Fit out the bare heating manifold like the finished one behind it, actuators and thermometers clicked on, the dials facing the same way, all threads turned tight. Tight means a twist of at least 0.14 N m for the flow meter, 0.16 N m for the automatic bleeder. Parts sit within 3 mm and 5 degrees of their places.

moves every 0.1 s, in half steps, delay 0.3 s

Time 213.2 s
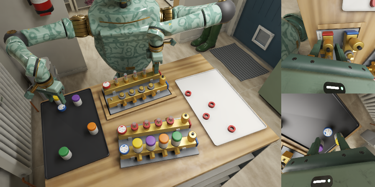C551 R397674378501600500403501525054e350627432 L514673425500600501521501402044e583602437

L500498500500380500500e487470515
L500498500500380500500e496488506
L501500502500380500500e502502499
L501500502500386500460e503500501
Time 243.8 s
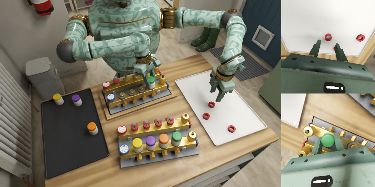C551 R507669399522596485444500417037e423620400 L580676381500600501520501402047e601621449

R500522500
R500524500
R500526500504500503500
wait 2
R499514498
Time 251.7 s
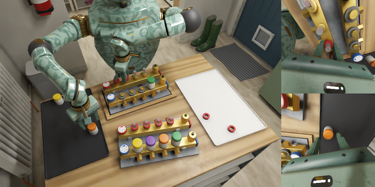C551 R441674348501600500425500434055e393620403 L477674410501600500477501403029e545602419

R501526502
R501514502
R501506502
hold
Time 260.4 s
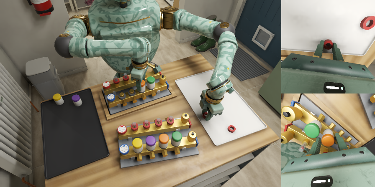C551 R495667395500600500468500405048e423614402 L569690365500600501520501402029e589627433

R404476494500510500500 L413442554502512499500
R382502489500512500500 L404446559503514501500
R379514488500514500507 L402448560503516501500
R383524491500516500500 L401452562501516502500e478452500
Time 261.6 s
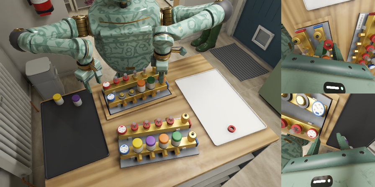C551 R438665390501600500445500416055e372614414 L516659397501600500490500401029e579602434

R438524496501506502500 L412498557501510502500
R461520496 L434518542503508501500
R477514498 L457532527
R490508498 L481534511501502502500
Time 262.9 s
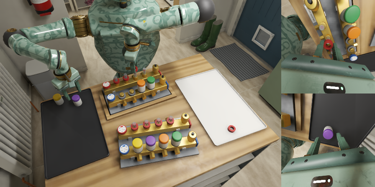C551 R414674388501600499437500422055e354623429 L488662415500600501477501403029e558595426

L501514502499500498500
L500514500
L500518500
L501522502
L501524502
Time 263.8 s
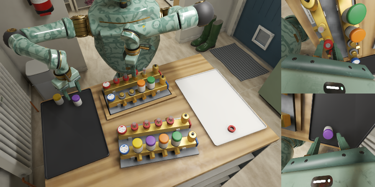C551 R414674388501600499437500422055e354623429 L488668415501600500477501403029e557599424

L501510502
hold
hold
R500522500 L500500500500502500512
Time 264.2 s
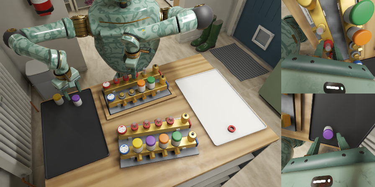C551 R414674388501600499437500422055e354623429 L488673415501600500477501403029e557601422

R500544500
R501550502 L500498500500500500500
R501542502
R501528502
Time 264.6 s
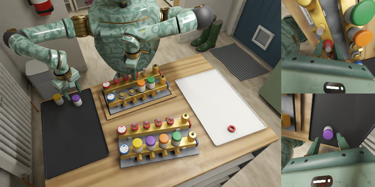C551 R414676388501600499437500422055e354623428 L488674415501600500477500403041e557601422

R500514500500500500500
R500504500
hold
R499500503500500500460
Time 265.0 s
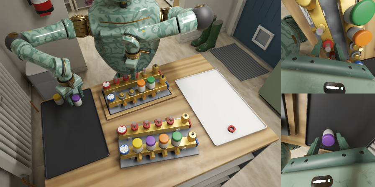C551 R414685388501600500437500422055e354627428 L488673415501600500477500403041e557601422

R499500503500500500460
R501498502500500500460
R501498502500500500490
R500498500500500500490
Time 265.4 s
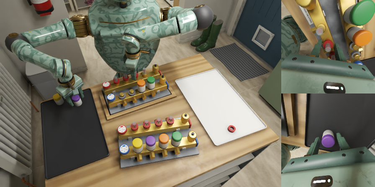C551 R414686388501600500437500422044e354628428 L488673415501600500477500403041e557601422

R500498500500500500490
hold
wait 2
R503482501500498500500 L501482502
R510464502500496500500 L503460501
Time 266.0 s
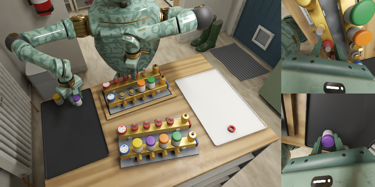C551 R414686388501600500437500422037e354628428 L488673415501600500477500403041e557601422

R529444502500494500500 L507436497
R551434505500492500500 L517424490500502500500
R575434504500488500500 L552442469499504498500e539480530
R595440504500486500500 L586470448499508498500e563508526
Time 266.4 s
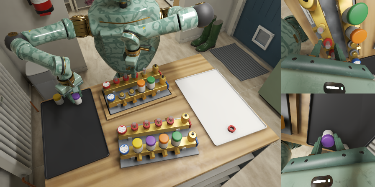C551 R415682387501600500438500421037e354626427 L488670415501600500477500403041e558599423

R608450504500484500500 L604494435500510496500e571526519
R613458504500484500500 L608506433500510496500
R612466507500482500500 L604510435497512495500
R613470506499482498500 L604512435497514495500
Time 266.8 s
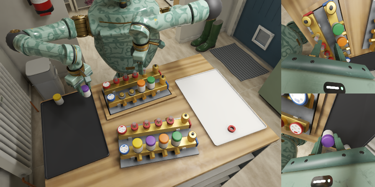C551 R432668388500600500446500416037e364619419 L501658407502600500473500404041e566596429

R615476505499482498500 L606514434497514493500
R614478503499484498500 L606516434497514493506
R611486505499486498500 L606518434497514493500
R600494506499488498500 L605518433497514493500
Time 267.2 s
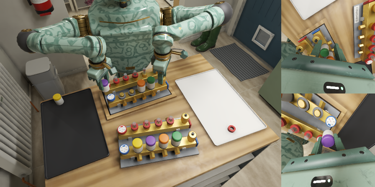C551 R453662389500600500456500410037e384612409 L520660395504600499465501406041e579604433

R577510503499492498500 L603520433497516493500
R551524500499494498500 L603520433495516494500
R523528498 L603520433495514494500
R506522499 L603520433495514494500
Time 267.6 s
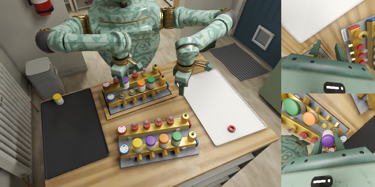C551 R479659391500600500467500406037e406609404 L546664379508600497454501411047e587613435

R498512501 L603520433496512495500
R498506501 L603520433496512495500
L596522437496510495500
L587522441496510495500
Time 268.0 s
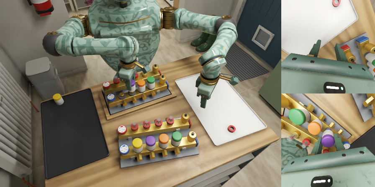C551 R483664390501600500468500405037e412612402 L568668365511599494445501416047e590621434

R499498503 L573520452496508495500
L555518463
L537514476496502497500
L519510484496502497500
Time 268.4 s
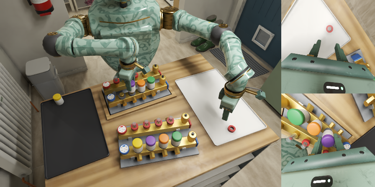C551 R483665390501600500468500405037e412613402 L588673353512599492439501421047e586627429

L509506491
hold
hold
hold
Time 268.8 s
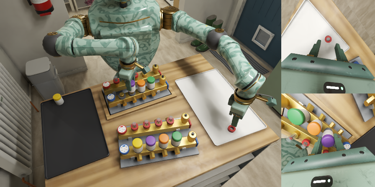C551 R483664390501600500468500405037e412612402 L595676348513599490438500422047e581630425

hold
R498504501
R498508501
R500512500
R500514500
R500516500
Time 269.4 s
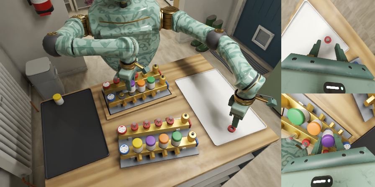C551 R483665390501600500468500405037e412613402 L595676348513599490438500422047e580630424

R498518501
R499518503
R501518502
R500522500 L500500500
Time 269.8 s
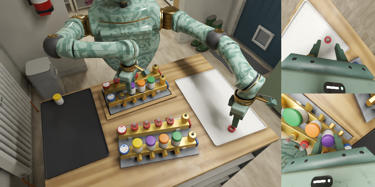C551 R483668390500600500468500405037e412615401 L595676348513599490438500422047e580630424

R500524500
hold
hold
R500514500
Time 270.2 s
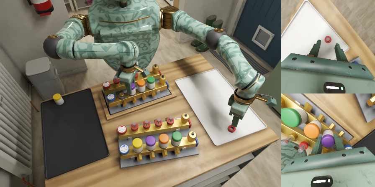C551 R483669390501600499468500405037e412615401 L595675348513599490438500422047e580630424

R498506501
R500500500
R500496500
hold
hold
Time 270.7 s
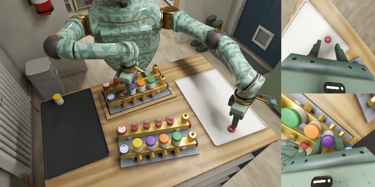C551 R483670390501600500468500405037e412616401 L595676348513599490438500422047e580630424

R498496501 L500518500
R498498501501500502511 L500538500
L498554501
R499498503 L498558501e505522497
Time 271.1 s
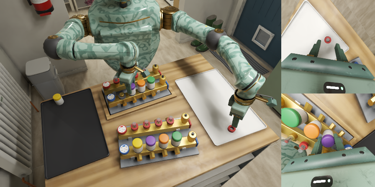C551 R483670390501600500468500405037e412615401 L595676348513599490438500422047e580630424

L498550501502500499500
L498536501
L498522501
L501510502
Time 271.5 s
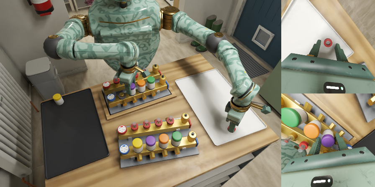C551 R483669390500600500468500405048e412615401 L595687347513599490438501422047e581634425

L501504502
hold
hold
L500498500500500500460
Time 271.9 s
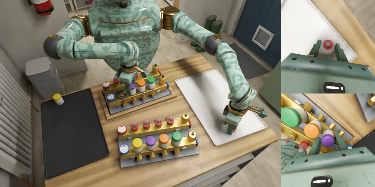C551 R483669390500600500468500405048e412615401 L595692347514599491438501422047e581637424

L500498500500500500460
L499498503500500500472
L499498503
hold
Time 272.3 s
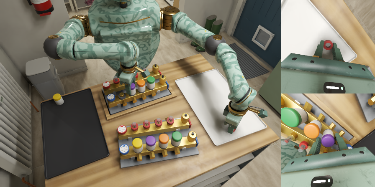C551 R483669390500600500468500405048e412615401 L595692347513599491438501422028e580637424

hold
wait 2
R501482502 L491484509
R498460501 L479468517
R495436503 L458456533498498501500
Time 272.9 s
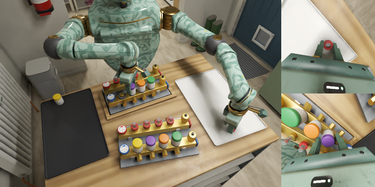C551 R483669390500600500468500405048e412615401 L595692347513599491438501422028e581637424

R483424501499502498500 L439452549500496500500
R445442501500506500500 L422450564500494500500e539460539
R405472501500512500500 L407450570503492501500
R383498500500516500500 L401452576503492501500
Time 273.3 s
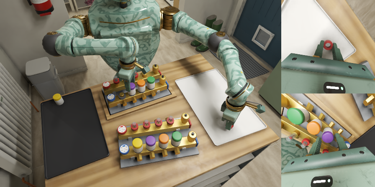C551 R483662390500600500468500405048e412611402 L590686351514599490438501421028e585634428

R378512500500518500500 L401454576503492501500
R381520501501520502500 L404456577503492501500
R382522503501520502507 L404458577503490501500
R381524501500522500500 L402458577503490501500
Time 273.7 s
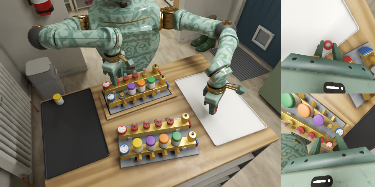C551 R466655390501600500461500408048e396607406 L572676364515598490442501418028e592626436

R383526500500524500500 L399460577503490501500
R384528502501524502500 L400462578503492501500
R383528500501522502500 L402462577501492502500
R383530500501520502500 L400464578501490502500
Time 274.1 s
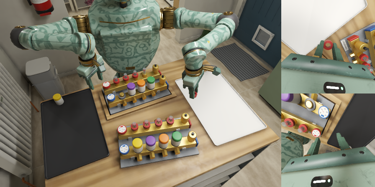C551 R444658390501600500450500413055e373612415 L555669378516598491447501415028e592617438

R384530502501520502500 L397466577503490501500
R390530501499518503500 L397470577503492501500
R400530499498514501500 L398476579503492501500
R418526499500512500500 L404486574501494502500
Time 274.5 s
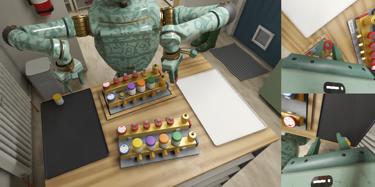C551 R417665390501600500435501424055e355619428 L531660396516598492453500412028e584605437

R436522501501508502500 L411496569501494502500
R459518502499504503500 L432516552
R476514500499502503500 L455530535
R489508501 L477532517
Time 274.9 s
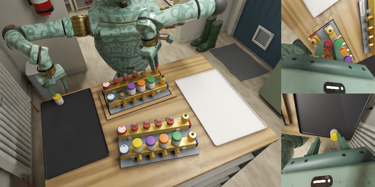C551 R398671390502600499428501431055e345626441 L513655410517598493458501409028e570593434

L492524506
R500500500500502500500 L499514503
L501508502
L500502500500498500500
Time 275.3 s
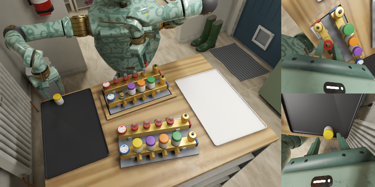C551 R390674390501600499426500433055e343628445 L500660419517598494460501408028e561591431

hold
hold
hold
L501504502
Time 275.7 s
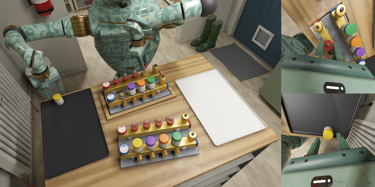C551 R390674390501600500425500434055e343628445 L500662419516598494460501408028e561592430

L501512502
L500516500
L500516500
L501518502
L501520502e497506495
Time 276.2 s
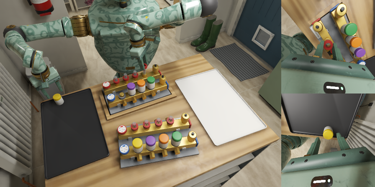C551 R390674390501600499425500434055e343628445 L500663419516598494461501408028e561592429

L500522500
L500524500
L501524502
L501520502
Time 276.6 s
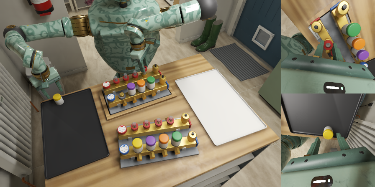C551 R390674390501600499425500434055e343628445 L500667419516598494461501408028e560594428

L501514502
L500508500
L500504500
hold
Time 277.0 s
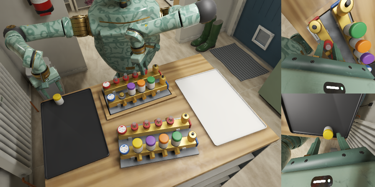C551 R390674390501600499425500434055e343628445 L500672419517598494461501408028e560597426

hold
R499524503 L501500502
R499546503 L501498502500500500513
R499550503
R500542500
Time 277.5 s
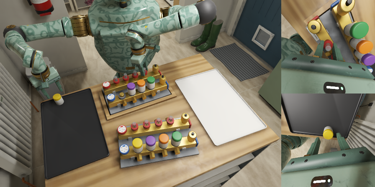C551 R390674390501600499425500434055e343628445 L500673419517598494461501408028e560597425

R500528500
R501516502
hold
hold
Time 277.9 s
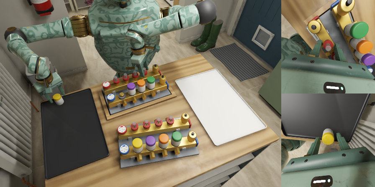C551 R390684390501600500425500434055e343631445 L500673419517598494461501408041e560597425

hold
R500498500500500500460
R500498500500500500460
R500500500500500500460
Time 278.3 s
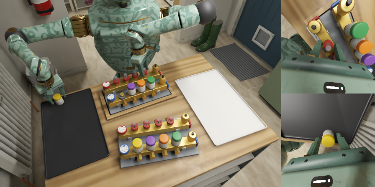C551 R390686390501600500425500434055e343632445 L501673419517598494461501408041e560597425

R501500502500500500490
R501500502500500500490
R499500503500500500490
hold
R500500500
hold
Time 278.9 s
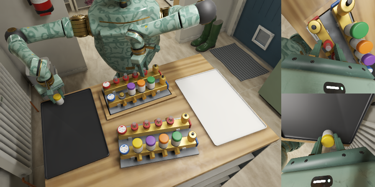C551 R390686390501600500425500434037e343632445 L501673419517598494461501408041e560597425

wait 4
R501482502 L500482500
R507464501500498500500 L501464502
R529450500500494500500 L507440501498496501500
R556446498500490500500 L518424500499490503500
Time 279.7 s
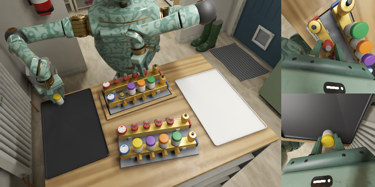C551 R390686390501600500425500434037e343632445 L501673419517598494461501408041e560597425

R584450496500486500500 L548428495502484504500
R602456496500482500500e545456432 L578446492503478505500
R611462496500480500500e556458427 L600472491502474508500
R611466496500478500500e565462432 L608492491502472508519
